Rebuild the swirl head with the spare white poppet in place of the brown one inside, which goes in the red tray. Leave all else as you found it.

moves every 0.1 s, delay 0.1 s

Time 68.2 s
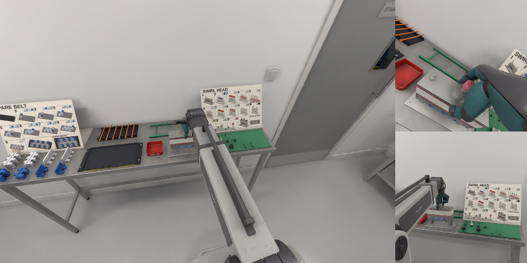C543 R484659420486599497482500598049t516513623i524578623m507578623r492529569l483530559e507612371 E488543

R500497500r500500496l500501498
R500495501
R500492501r500500496
R501490500
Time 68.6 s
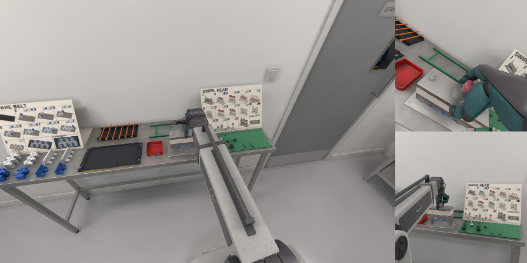C544 R484658420486599497482500598050t515513623i524578623m507578623r492529566l483531557e507612371 E488543

R501489500
R501487500
R501485501
R501482501
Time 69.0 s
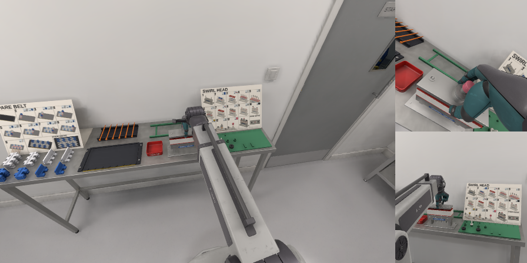C544 R484655420486599498482500598050t515513623i524577623m507578623r492528565l483531557e507609371 E488543

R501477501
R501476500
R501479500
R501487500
